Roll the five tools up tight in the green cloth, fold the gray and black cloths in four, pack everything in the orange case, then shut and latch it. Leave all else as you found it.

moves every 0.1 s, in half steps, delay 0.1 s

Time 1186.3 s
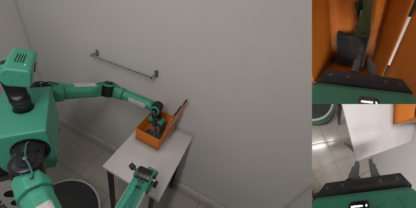C538 R515726378520591538543458580030e464664274 L522739486509599495587490451022e430680520

L471436513504500507500
L472434512503500508504
L473434510504500510500
L476438513506500508500
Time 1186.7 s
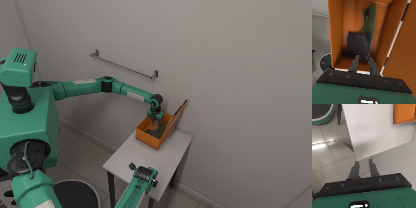C538 R515726378520591537543458580030e464664274 L517725489504600498587496451030e428673524

L483462509
hold
hold
hold
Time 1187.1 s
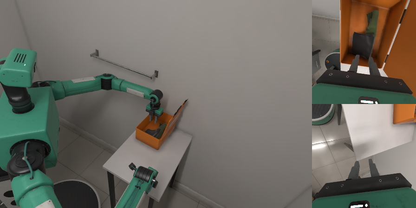C538 R515726378520591537543458580030e464664274 L514718490501600500587499451030e428668525

L500462503497500497500
L500424506494500492500
L500408508494500489500
L500414508493502490500
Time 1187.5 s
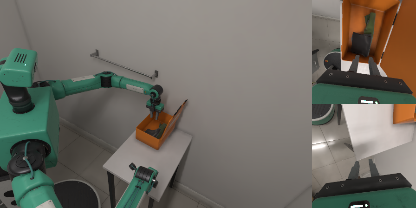C538 R515726378520591538543458580030e464664274 L515708491505600498587494451030e427665527

L503414508494502492500
L506416506494500492500
L517430500494500489500
L528444497494500486500
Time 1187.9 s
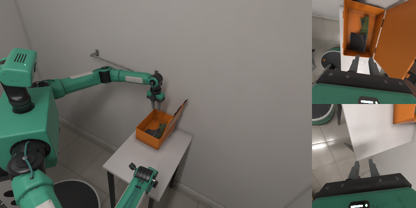C538 R515726378520591537543458580030e464664274 L517690492512599493586486451030e425657529

L534450494494498483500
L537452494494498483500
L534452494495500485500
L534450494495500485500
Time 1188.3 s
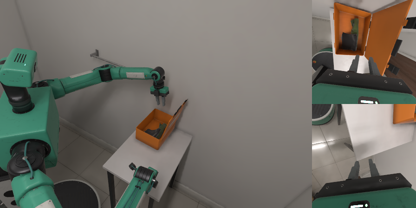C538 R515726378520591537543458580030e464664274 L525679490524596489584474452030e427653526

L534450494494500483500
L532454495494498486500
L518470498497498492500
hold
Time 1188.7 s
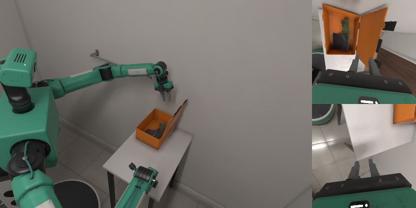C538 R515726378520591537543458580030e464664274 L533669489533593485581464454030e429649523

hold
hold
hold
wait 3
L524500495500500494500
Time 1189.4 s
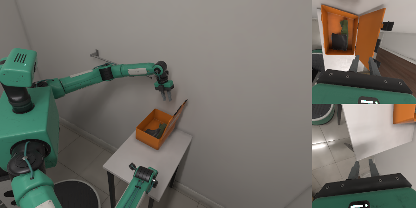C538 R515726378520591538543458580030e464664274 L533669489534593485581463454030e430648522

L552500489500498492496
L562502484500498492500
L559502485501498490500
L545510488
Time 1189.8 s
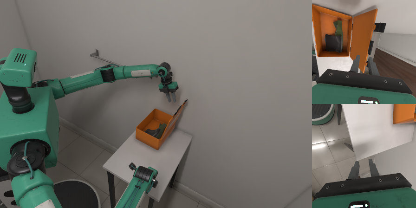C538 R515726378520591537543458580030e464664274 L542669487538591485579460455026e435647515

L531516491500498494500
L525520491500498494500
L522520491501500496500
L514512494
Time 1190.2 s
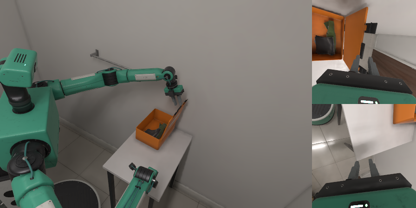C538 R515726378520591537543458580030e464664274 L551673484542590486578457456026e439648507

hold
hold
hold
hold
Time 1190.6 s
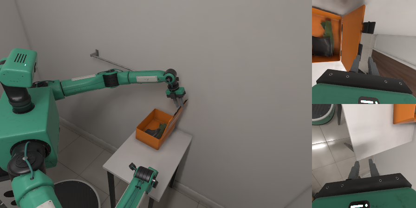C538 R515726378520591538543458580030e464664274 L554675483543590487578456455026e440648504

hold
L496500499
L494504500
L494508503
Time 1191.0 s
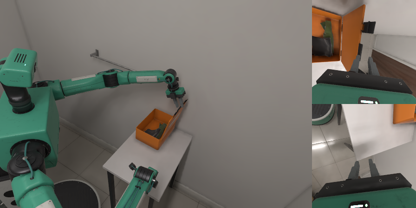C538 R515726378520591538543458580030e464664274 L553675483543589487578456455026e440649504

L494510503
L494510503
L493510502500498500500
L493510502
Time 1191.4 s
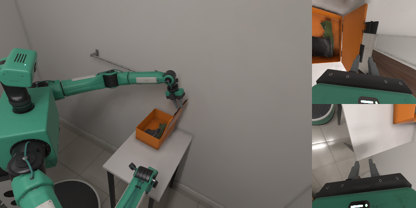C538 R515726378520591537543458580030e464664274 L553678483543589487578456455026e440650506

L493510502
L496510502
L496508502
L494508500
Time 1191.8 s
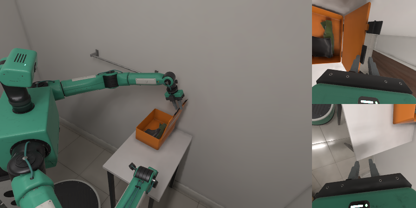C538 R515726378520591537543458580030e464664274 L553680484543590487578456456026e440652507

L493508502
L493508502
L494506503
L496502502
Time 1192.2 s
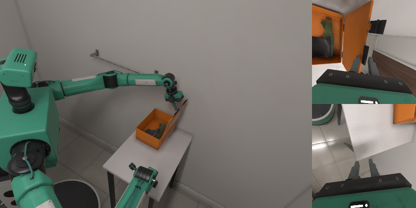C538 R515726378520591537543458580030e464664274 L552682484543589487578456456026e439653508

hold
hold
L496498502501500499496
L494498503
L490498504
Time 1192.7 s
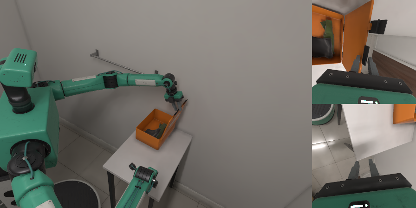C538 R515726378520591537543458580030e464664274 L552683484543589487578456455022e439653508

L487498507
L485498507499500499500
L486498506
L487498507
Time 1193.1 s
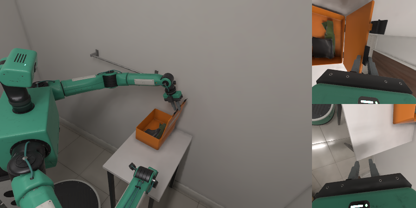C538 R515726378520591538543458580030e464664274 L551683485544589487578456456022e437654511

L487498507
L486500506
L486500506
L486498506
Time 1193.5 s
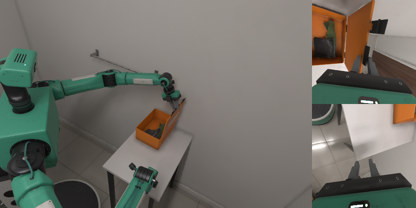C538 R515726378520591538543458580030e464664274 L548683486544589487578455456022e436654514

L486498506499500499500
L486498506
L487498507
L487498507
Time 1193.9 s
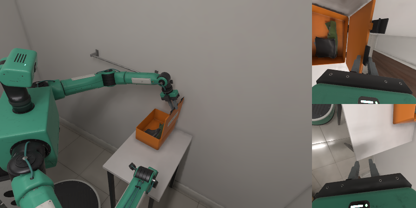C538 R515726378520591538543458580030e464664274 L546683487544589487577455456022e434655517

L486498506
L486498506
L487500507499500499500
L487500507
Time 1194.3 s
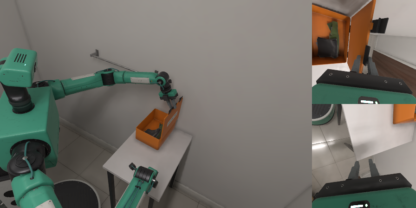C538 R515726378520591538543458580030e464664274 L544683488544589487578455456022e432656520

L486500506
L486500506
L487500507499500499500
L489500506
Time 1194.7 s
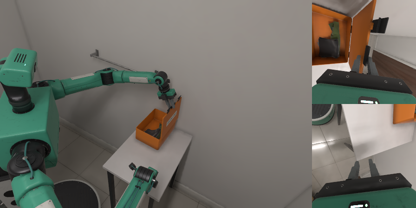C538 R515726378520591537543458580030e464664274 L542683489545588486577454456022e430657523

L487500505
L486500506
L487500507500500497500
L487500507
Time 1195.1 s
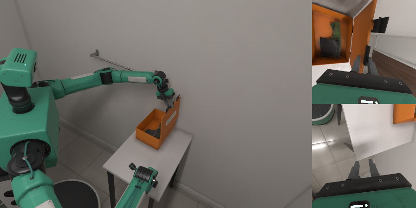C538 R515726378520591538543458580030e464664274 L540683490545588486577453457022e428657525

L487500507
L487498507
L486498506
L486500506499500499500
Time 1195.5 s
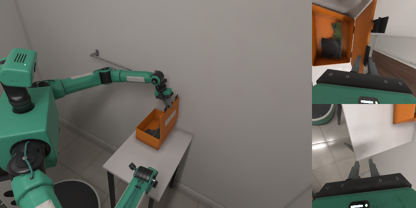C538 R515726378520591537543458580030e464664274 L538684492547587486576452456022e426658528

L486500506
L487500507
L489500506499500499500
L487502505
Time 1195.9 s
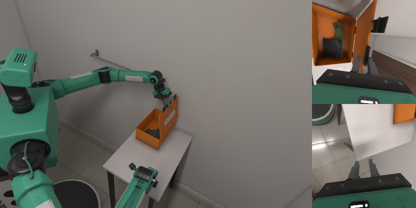C538 R515726378520591537543458580030e464664274 L535684493547587485576452457022e424659530

L489502506499502499500
L489502506
L489502506500500497500
L489500506
